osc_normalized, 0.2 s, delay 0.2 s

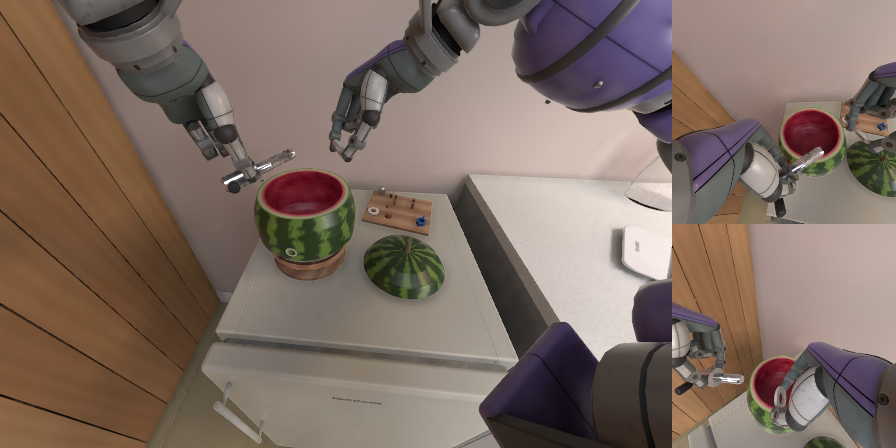R 437 -234 308, -1 49 -87, 99 -13 -9, 15, tips 15 26 124, 16 66 125, 6 45 63, -10 43 56. L 457 -104 303, -30 -23 -92, -95 17 27, 7, tips 15 -32 124, 15 -64 125, 6 -45 63, -10 -43 56. Base. Head -33 41. Camera 163 -46 451, 63 -41 -66, -55 -84 0

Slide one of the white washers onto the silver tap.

[-0.009, 0.028, 0.020, 0.030, -0.004, 0.002, 0.99, 0.000, -0.006, 0.000, -0.001, 0.006, 0.006, 0.000, 0.000, 0.009, 0.000, -0.007, 0.013, -0.025, -0.039, 0.011, -0.007, 0.013, 0.000, 1.00, 0.000, 0.000, 0.000, 0.000, 0.000, 0.000, 0.000, 0.000, 0.000, 0.000, 0.000, 0.000, 0.000, 0.000, 0.000, 0.000, 0.000]
